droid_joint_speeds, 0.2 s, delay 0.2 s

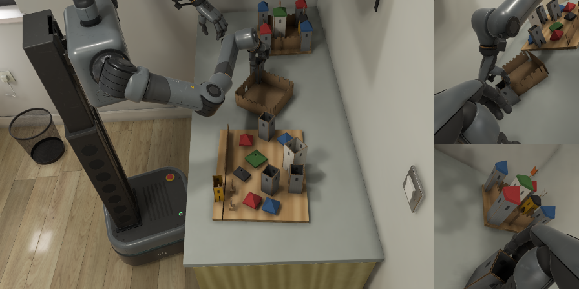R joints 56 20 -63 78 41 -55 30, 638 86 100, -1 -1 -100, 79 62 -1, 41, tips 17 18 124, 26 75 125, 6 75 124, -14 43 56. L joints 38 96 -50 132 86 -36 1, 488 231 192, 1 0 -100, -67 74 -1, 45, tips 17 -16 123, 26 -78 124, 6 -78 124, -15 -78 121. Torso joints 699. Base. Camera 155 -1202 1232, 13 63 -77, 95 -29 -8

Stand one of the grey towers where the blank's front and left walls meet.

[0.00, 0.00, 0.00, 0.01, 0.00, 0.00, 0.00, 0.43, 0.000, -0.032, 0.000, 0.006, 0.032, 0.000, 0.000, 0.032, 0.000, -0.001, -0.003, 0.016, 0.00, 0.01, 0.00, 0.00, 0.00, 0.00, 0.00, 0.53, 0.000, 0.000, 0.000, 0.000, 0.000, 0.000, 0.000, 0.000, 0.000, 0.000, 0.000, 0.000, 0.000, 0.000, 0.000, 0.00]
